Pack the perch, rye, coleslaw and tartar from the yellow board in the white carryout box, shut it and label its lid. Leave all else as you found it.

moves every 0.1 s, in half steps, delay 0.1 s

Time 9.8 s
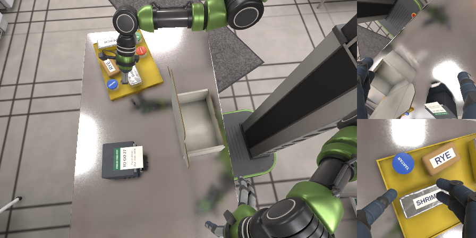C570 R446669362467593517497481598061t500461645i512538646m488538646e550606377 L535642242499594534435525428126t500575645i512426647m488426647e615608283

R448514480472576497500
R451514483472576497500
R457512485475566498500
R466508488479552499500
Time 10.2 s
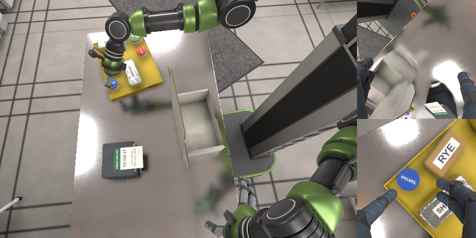C570 R438672359475596515536495593061t500461645i512538646m488538646e543603376 L535642242499594534435525428126t500575645i512426647m488426647e615608283

R482504492487534500500
R491500495
hold
hold
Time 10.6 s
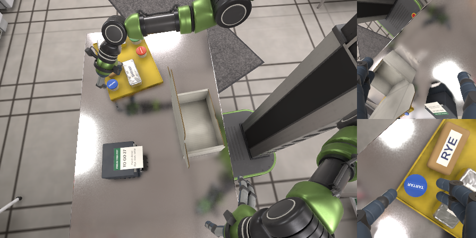C570 R435672358478597513550500587061t500461645i512538646m488538646e541603375 L535642242499594534435525428126t500575645i512426647m488426647e616608283

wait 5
R504498501
hold
R504498501
hold
hold
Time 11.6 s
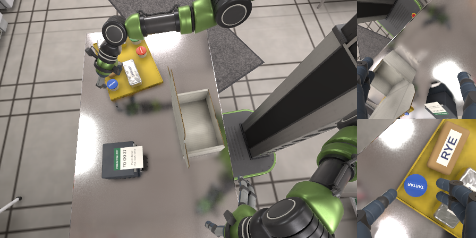C570 R436672358477597513550500587061t500461645i512538646m488538646e541603375 L535642242499594534435525428126t500575645i512426647m488426647e615608283

R500508500
R498518499
R496534499
R494546498
R496550499
